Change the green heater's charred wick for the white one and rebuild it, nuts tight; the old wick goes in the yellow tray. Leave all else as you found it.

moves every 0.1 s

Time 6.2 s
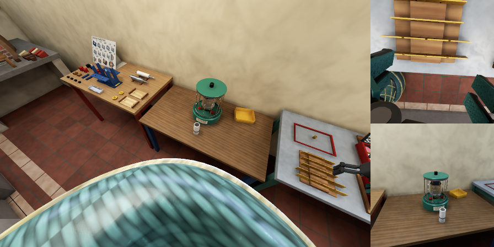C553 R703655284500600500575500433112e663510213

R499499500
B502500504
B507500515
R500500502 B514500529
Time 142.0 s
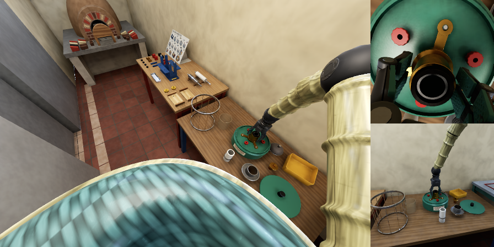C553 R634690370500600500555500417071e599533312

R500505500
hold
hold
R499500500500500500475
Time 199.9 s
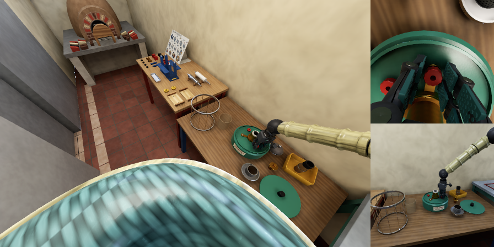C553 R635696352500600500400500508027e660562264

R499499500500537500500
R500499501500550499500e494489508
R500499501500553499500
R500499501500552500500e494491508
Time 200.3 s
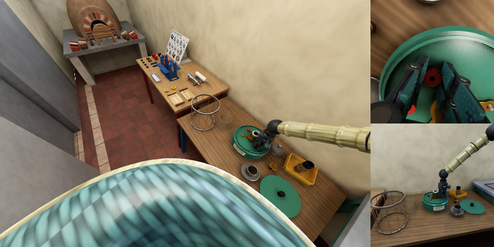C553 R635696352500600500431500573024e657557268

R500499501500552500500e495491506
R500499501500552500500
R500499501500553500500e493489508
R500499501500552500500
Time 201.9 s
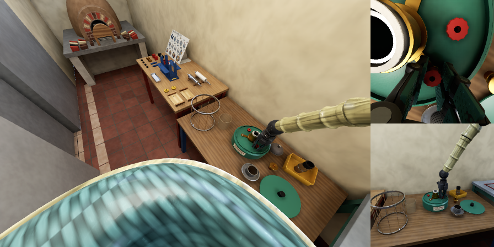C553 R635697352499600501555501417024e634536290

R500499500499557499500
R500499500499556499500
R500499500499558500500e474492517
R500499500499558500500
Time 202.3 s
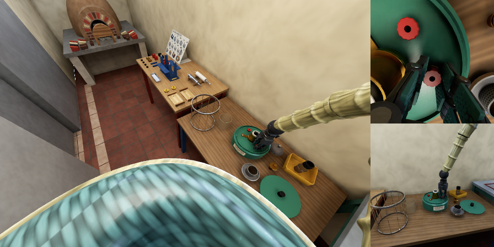C553 R635697352500600501472501404024e623532298

R500500500499557500500e474497517
R500500500499556500500
R500499500499543500500
R500499500499521500500
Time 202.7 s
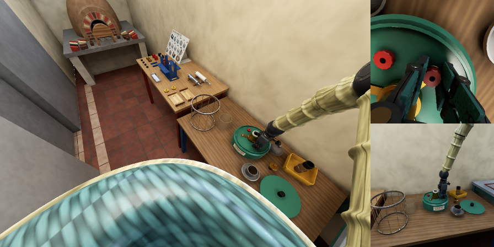C553 R635697352500600501416501446024e612531304

R500499500499505500500
hold
hold
R503499498499475500510e516501491
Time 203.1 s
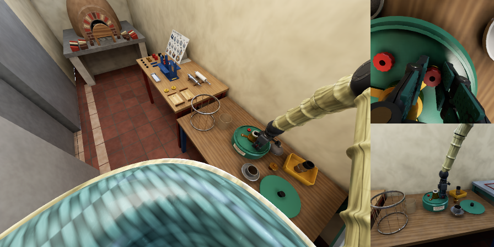C553 R635697352500600501418500443024e611531305

R505499497499450500509
R503500498500441500500
R498501502500441500500
R494500502500442500500e526507483
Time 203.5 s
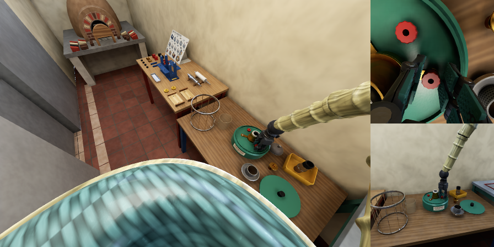C553 R636697352500600500492500400033e622532299

R493500500500442500500
R496500497500441501500
R498499496500441501500
R500499497500441500500e528511478
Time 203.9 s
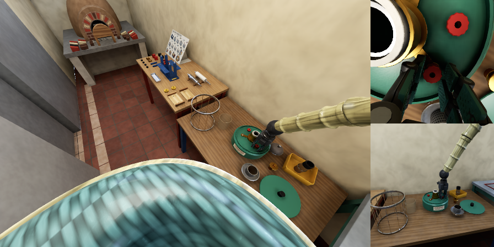C553 R634696351500600500573500432033e633535291

R501500498500441500500
R502501499500443500500
R503500500500444500500
R503500500500446501500e522516480
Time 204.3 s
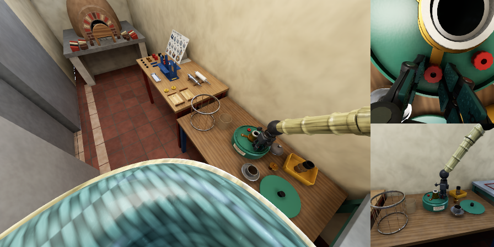C553 R636696350500600500599500512033e643541282

R503500500500446501500e522517479
R503500501501447500500
R502500502501448500500e518520482
R500499503500449500500e517520482
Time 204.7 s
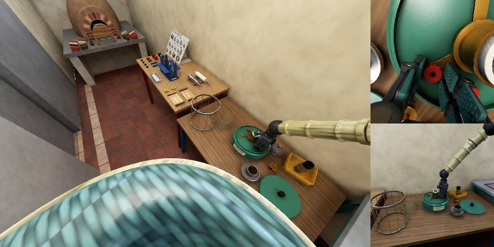C553 R637696351500600500561500579033e652549274

R499500503500447500500
R497500504500447500500e507511492
R496500502500448500500e506512494
R497500501501451500500e506509493
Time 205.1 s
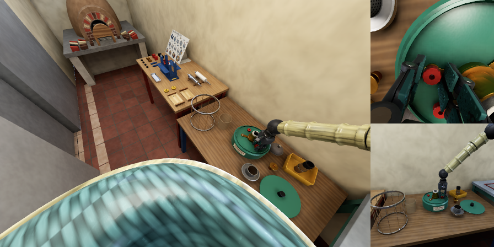C553 R636696352500600500486500599033e656555270

R498500500501469500500
R499500499500491500482
R499500500500518500500e489485513
R499500501500540500500
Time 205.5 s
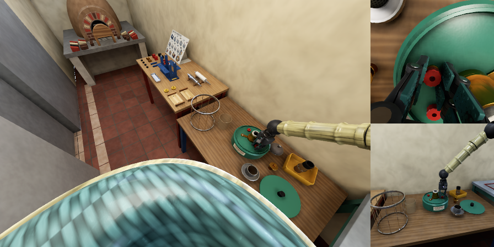C553 R635697352500600500488500599023e655553271

R500499501500550500500
R500499501500553500500
R500499501499554500500e487486513
R500499501499555500500
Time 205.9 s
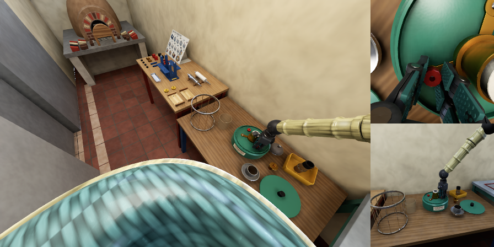C553 R635697352500600500562500578023e649547277

R500499501499554500500e485486514
R500499500499555500500e484487515
R500499500499555500500
R500499500499555500500e480488518
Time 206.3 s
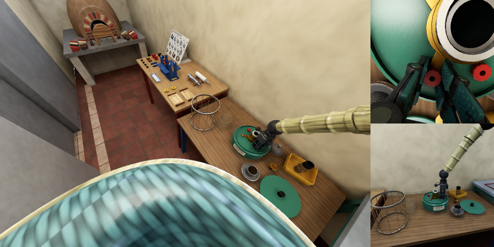C553 R635697352500600501600500506022e642541284

R500499501499555500500
R500499500499554500500
R500499500499555500500e477490518
R500500500499555500500
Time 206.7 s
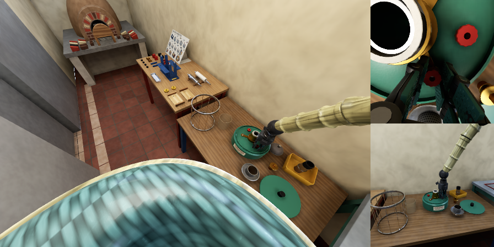C553 R635697352500600501572501430023e632536291

R500500500499555500500
R500500500499555500500e475493517
R500500500499555499500
R500500500499554499500e476496516
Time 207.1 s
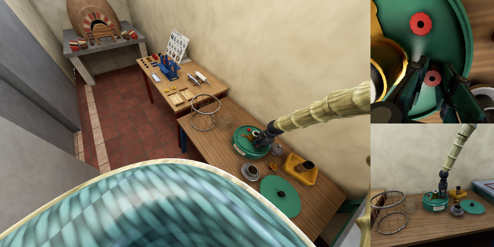C553 R635696352500600501497501400022e621532299

R500500500499550500500
R500500500499547500500
R500500500500542499500e482498511
R500500500500539499500
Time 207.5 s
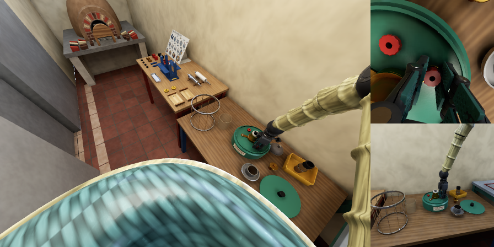C553 R635697352500600500436500423023e614531304

R500500500500534500500
R500500500500530500500
R500500500500520500500
hold
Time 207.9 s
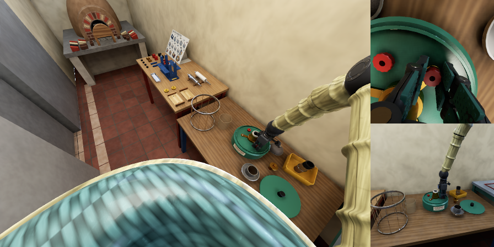C553 R635697352500600500414500448023e609531306

hold
R500500500500503500510
R500500500500503500508
hold
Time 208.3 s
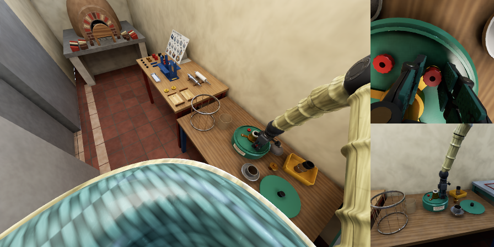C553 R635697352500600501413500450032e609531307

hold
hold
R500493500
R500483500
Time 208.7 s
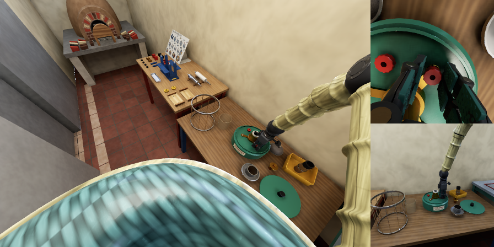C553 R635695352500600501413500451032e608530306

R505480500500485500500
R510484500499464500500
R516490501500451500500
R517495501500447500500e536502477
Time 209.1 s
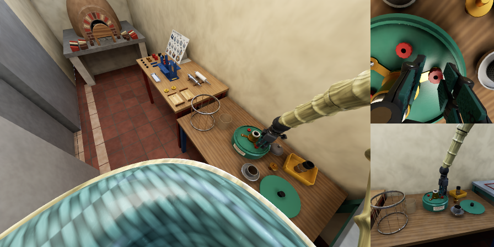C553 R640689352500600500452500412032e615525301

R516496504500446500500
R514496508500444500500
R513496510500445500500
R513496511500445500503
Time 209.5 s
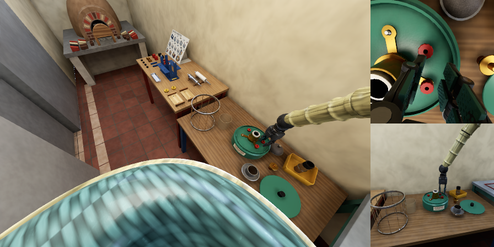C553 R647687356500600500534500406032e630529291

R511497512500445501500e531518478
R509497513500446501500e529521480
R507497511500455500500e521517485
R505497510501466500500
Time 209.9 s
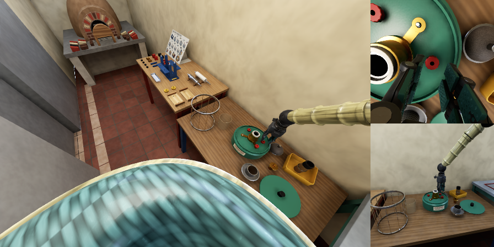C553 R651685361500600499588500453035e641537283

R502499506501479500500
hold
hold
hold
R499499500500500500500
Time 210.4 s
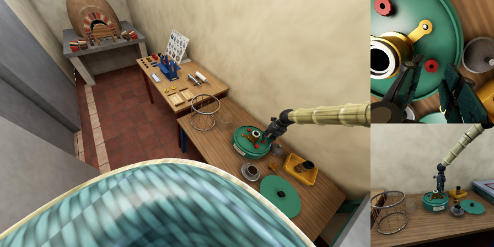C553 R651685362500600500594500465035e643539282

hold
R500502500
R499511499
R498519499
R499521499
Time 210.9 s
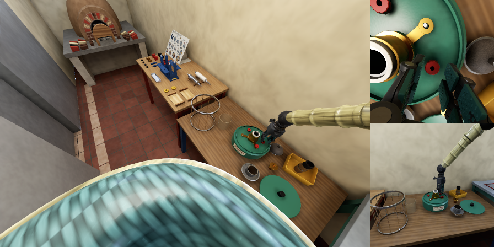C553 R651690361500600500594500465035e643542283

R500518500
R499516500
R499513500
R500507500
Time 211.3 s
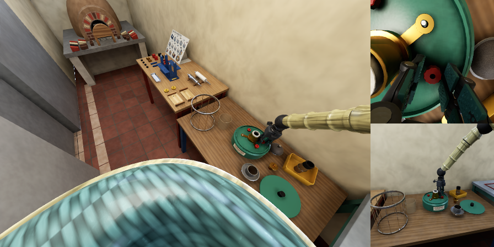C553 R651697361500600500593500464035e642547285

hold
hold
R499499500500500500481
hold
